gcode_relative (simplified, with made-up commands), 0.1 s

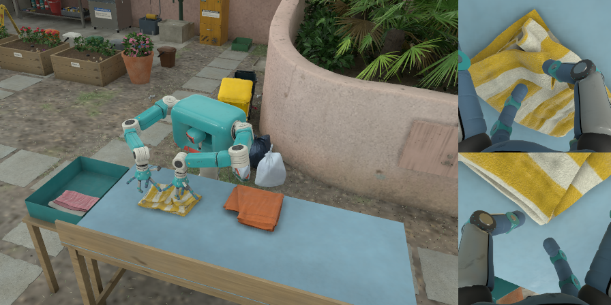R 558 -27 891, 5 3 -100, 96 28 6, 32, tips 0 -22 123, 96 0 108, 0 23 123, -96 0 108. L 494 171 899, 6 0 -100, 96 29 6, 28, tips 0 20 123, 94 0 111, 0 -21 124, -93 0 111. Base. Camera 1572 1117 2095, -72 -44 -54, -55 83 5

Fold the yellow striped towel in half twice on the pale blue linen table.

T1 G91 G1 X-1.9 Y-2.7 Z-0.1 A0.0 B0.0 C-0.2 S32.3
T2 G91 G1 X-0.9 Y-2.2 Z-0.2 A0.0 B0.0 C-0.2 S27.2
M100 (base) 2.3 -0.7 0.8
